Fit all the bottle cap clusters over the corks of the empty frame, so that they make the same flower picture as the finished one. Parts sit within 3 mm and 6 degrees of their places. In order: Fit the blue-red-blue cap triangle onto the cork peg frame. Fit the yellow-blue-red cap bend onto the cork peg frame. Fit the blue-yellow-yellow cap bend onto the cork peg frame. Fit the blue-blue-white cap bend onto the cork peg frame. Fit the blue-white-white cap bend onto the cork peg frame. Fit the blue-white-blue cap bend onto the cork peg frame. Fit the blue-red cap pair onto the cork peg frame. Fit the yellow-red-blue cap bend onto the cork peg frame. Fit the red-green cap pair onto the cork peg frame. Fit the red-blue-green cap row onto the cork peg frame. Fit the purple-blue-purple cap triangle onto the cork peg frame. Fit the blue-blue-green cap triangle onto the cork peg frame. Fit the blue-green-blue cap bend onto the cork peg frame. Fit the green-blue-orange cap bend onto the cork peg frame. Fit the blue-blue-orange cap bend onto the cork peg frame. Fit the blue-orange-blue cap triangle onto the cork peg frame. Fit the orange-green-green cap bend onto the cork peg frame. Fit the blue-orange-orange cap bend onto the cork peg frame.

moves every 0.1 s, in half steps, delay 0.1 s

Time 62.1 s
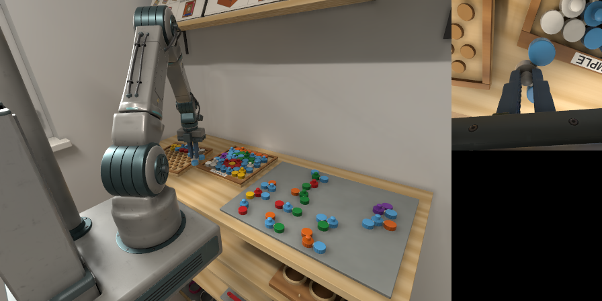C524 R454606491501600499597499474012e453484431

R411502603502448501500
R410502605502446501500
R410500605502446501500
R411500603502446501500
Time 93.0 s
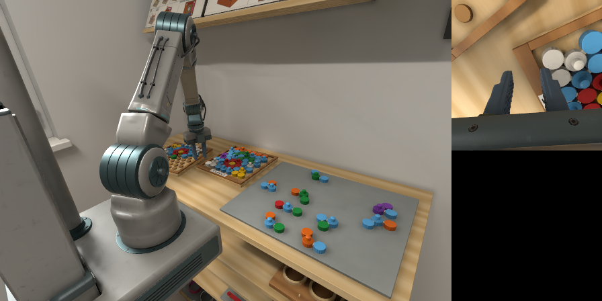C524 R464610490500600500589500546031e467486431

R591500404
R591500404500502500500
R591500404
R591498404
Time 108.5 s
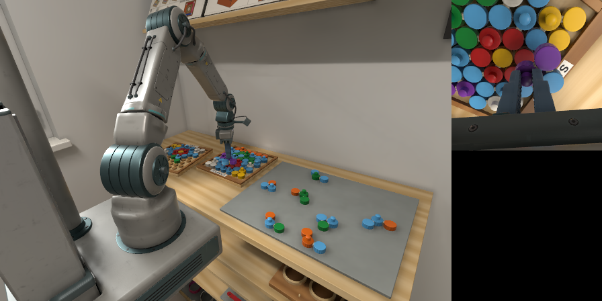C524 R491606486500600500487500401012e460486432

R392500579500538500500
R393500582500538500500
R393500582500536500500
R394500580500536500500
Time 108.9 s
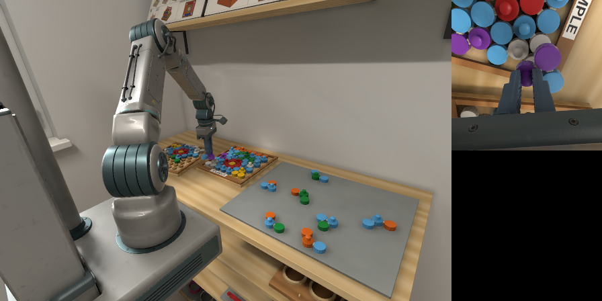C524 R469606502500600500462500408012e446491439

R402504574502534501500
R417510563502530501500
R442516543500520500500
R465518525500512500500
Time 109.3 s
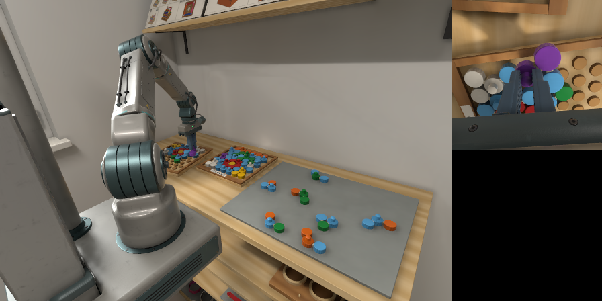C524 R449607517500600500441500419012e433500445

R485512511
hold
hold
hold
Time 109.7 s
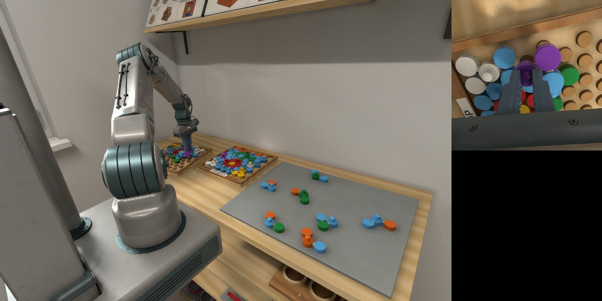C524 R444610520500600500437500422012e431504447

hold
R500514500
R500528500500502500500
R500536500
R500530500
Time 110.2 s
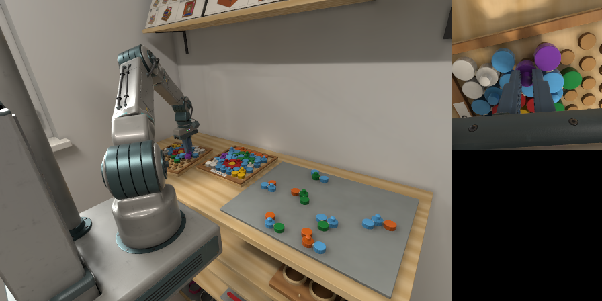C524 R444613520500600500437500423012e431506448

R498522499
R500514500
R500506500
hold
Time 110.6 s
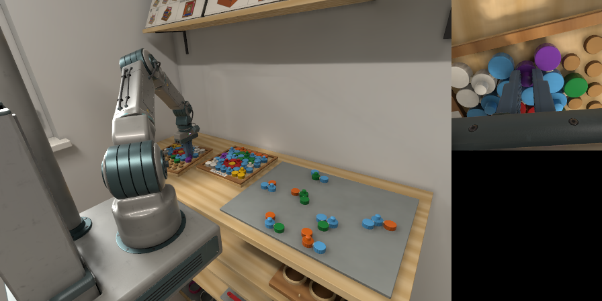C524 R444617520500600500437500423012e431508449

hold
R500500500500500500510
R500500500500500500508
hold
hold
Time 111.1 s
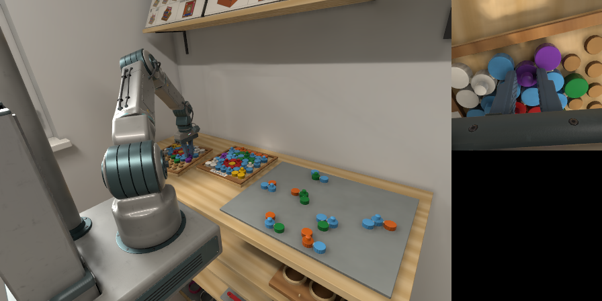C524 R444618520500600500437500423022e431509450

hold
hold
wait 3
R501472498
R505450494
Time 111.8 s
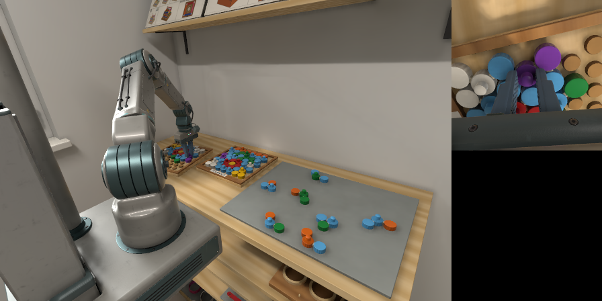C524 R444618520500600500437500423020e431509450

R528450471
R554476441500500500511
R579492417
R589496405
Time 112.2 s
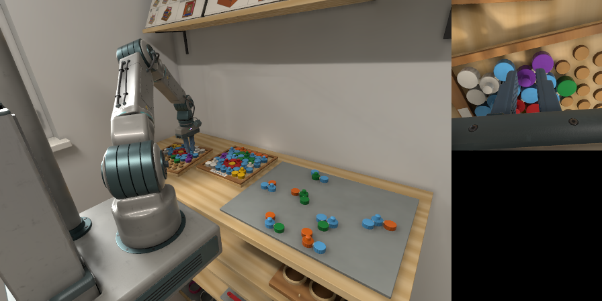C524 R449610515500600500437500423026e433500445

R595498399498502499500
R596498398
R596500398
R595498399
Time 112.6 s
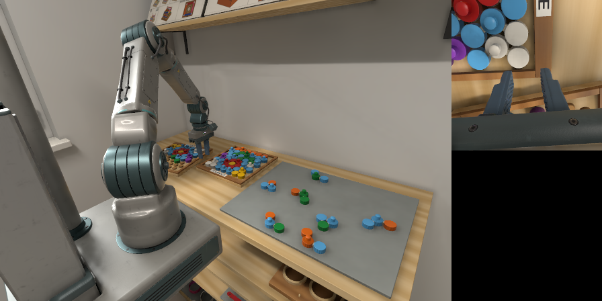C524 R467610495500600500436500423031e442490438

R595498399500502500500
R595498399
R595500399
R595500399
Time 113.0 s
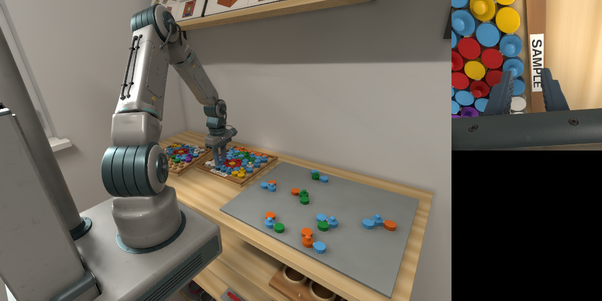C524 R487609475500600501435500424031e455483430

R595500399500502500500
R595500399
R595500399
R595500399497502500500
